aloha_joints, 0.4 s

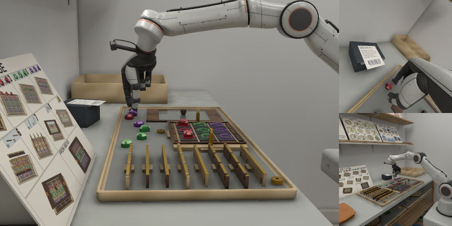R joints 11 45 54 -58 77 51, 802 -253 76, 0 -1 -100, 31 -95 1, 20, tips 21 37 177, 22 96 178, 9 61 105, -14 57 94, -30 55 85. Torso joints 373. Base. Camera 765 954 332, -7 -97 -23, -100 7 2
[0.190, 0.789, 0.942, -1.008, 1.345, 0.882, 0.15, 0.021, 0.037, 0.177, 0.022, 0.096, 0.178, 0.009, 0.061, 0.105, -0.014, 0.057, 0.094, -0.030, 0.055, 0.085, 0.373, 0.000, 0.000, 0.000]

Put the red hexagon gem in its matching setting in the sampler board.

[0.197, 0.865, 0.842, -1.041, 1.405, 0.899, 0.15, 0.021, 0.037, 0.176, 0.021, 0.096, 0.178, 0.009, 0.061, 0.105, -0.014, 0.057, 0.094, -0.029, 0.055, 0.084, 0.373, 0.000, 0.000, 0.000]
